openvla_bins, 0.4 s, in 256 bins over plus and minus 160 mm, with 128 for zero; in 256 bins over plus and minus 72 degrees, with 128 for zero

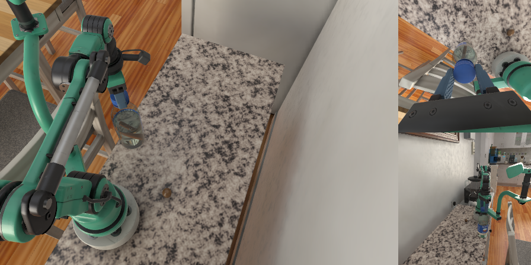R -175 -81 623, -5 49 87, 41 80 -43, 36. Camera 1534, 6 -49 -87

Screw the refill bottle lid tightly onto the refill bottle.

128 128 129 127 138 145 89
